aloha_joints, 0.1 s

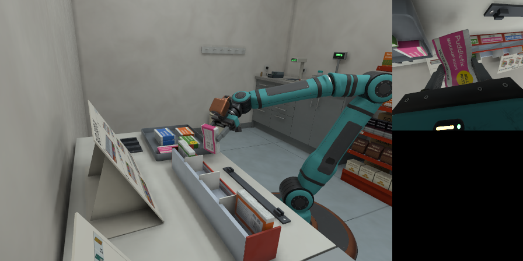R joints 51 -27 132 61 49 -83, 445 -241 113, 85 0 -52, 0 100 0, 63. Base. Camera 1144 365 455, -67 -67 -33, -72 70 3
[0.895, -0.476, 2.311, 1.072, 0.863, -1.447, 0.57, 0.000, 0.000, 0.000]

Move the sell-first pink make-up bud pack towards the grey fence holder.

[0.969, -0.436, 2.344, 1.238, 1.055, -1.715, 0.57, 0.000, 0.000, 0.000]
